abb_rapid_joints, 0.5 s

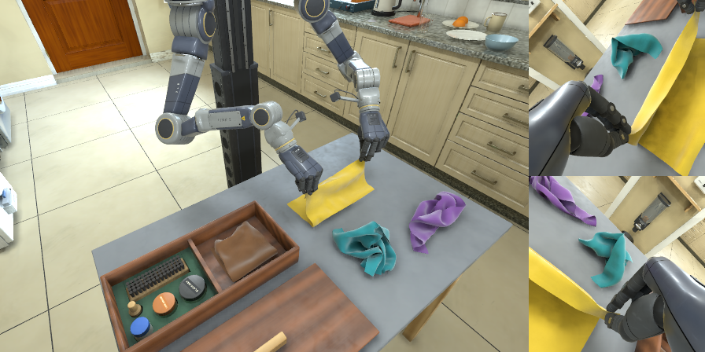R joints 53 32 -83 102 14 -63 26, 516 -114 97, 13 3 -99, 96 23 14, 0, tips 13 34 124, 17 47 124, 7 45 62, -10 43 56, -22 42 51. L joints 64 38 -92 104 33 -56 9, 489 124 96, 11 -7 -99, -87 47 -13, 0, tips 16 -41 125, 24 -47 124, 8 -47 125, -10 -43 56, -22 -42 51. Torso joints 634. Base. Camera 954 -519 654, -65 39 -65, 53 85 -3
T_ROB_R: MoveAbsJ [52.7,31.6,-82.6,102.0,13.8,-62.8,26.0], vmax, fine, tool0;
T_ROB_R: g_MoveTo 0.0;
T_ROB_R: Set_thumb [13.3,33.9,124.4];
T_ROB_R: Set_index [17.4,46.6,124.1];
T_ROB_R: Set_middle [6.6,45.1,62.5];
T_ROB_R: Set_ring [-10.1,43.2,55.7];
T_ROB_R: Set_little [-21.7,41.7,51.1];
T_ROB_L: MoveAbsJ [64.3,38.4,-91.9,104.4,32.7,-55.9,9.4], vmax, fine, tool0;
T_ROB_L: g_MoveTo 0.0;
T_ROB_L: Set_thumb [15.6,-40.9,125.0];
T_ROB_L: Set_index [24.1,-46.6,124.1];
T_ROB_L: Set_middle [7.7,-47.3,125.2];
T_ROB_L: Set_ring [-10.0,-42.6,55.8];
T_ROB_L: Set_little [-21.8,-41.7,51.1];
Set_torso [634.3];
Set_base [0.0,0.0,0.0];

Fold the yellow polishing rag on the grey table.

T_ROB_R: MoveAbsJ [62.5,27.0,-91.6,103.7,11.0,-61.4,24.3], vmax, fine, tool0;
T_ROB_R: Set_thumb [16.6,51.8,118.4];
T_ROB_R: Set_index [20.4,30.3,116.1];
T_ROB_R: Set_middle [6.6,44.6,62.9];
T_ROB_R: Set_ring [-10.0,42.8,55.7];
T_ROB_R: Set_little [-21.3,41.5,51.3];
T_ROB_L: MoveAbsJ [72.7,34.1,-101.2,106.4,27.7,-54.6,9.1], vmax, fine, tool0;
T_ROB_L: g_MoveTo 0.4;
T_ROB_L: Set_thumb [16.5,-60.6,117.1];
T_ROB_L: Set_index [21.1,-39.4,120.8];
T_ROB_L: Set_middle [5.7,-39.3,120.7];
T_ROB_L: Set_ring [-10.5,-42.1,56.3];
T_ROB_L: Set_little [-21.1,-40.9,51.4];
Set_torso [635.4];
Set_base [0.1,0.2,0.0];
